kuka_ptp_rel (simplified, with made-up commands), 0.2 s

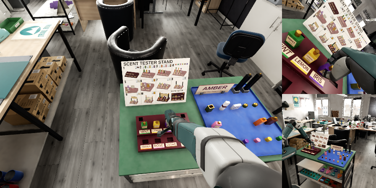R joints -84 35 113 -8 -10, 115 564 84, 11 4 -99, -2 100 4, 18, tips 14 30 124, 21 62 125, 4 64 125. Torso joints 692. Base. Head 87 53. Camera -56 248 776, 3 61 -80, 100 -5 0

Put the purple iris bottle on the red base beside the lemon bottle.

PTP_REL {A1 0.01, A2 -1.35, A3 0.32, A4 1.02, A5 -0.01}
GRIP(24.2)
SET_thumb({thumb_x -0.4, thumb_y -6.8, thumb_z 0.8})
SET_index({index_x -0.1, index_y 6.0, index_z 0.6})
SET_middle({middle_x 0.0, middle_y 4.8, middle_z 0.3})
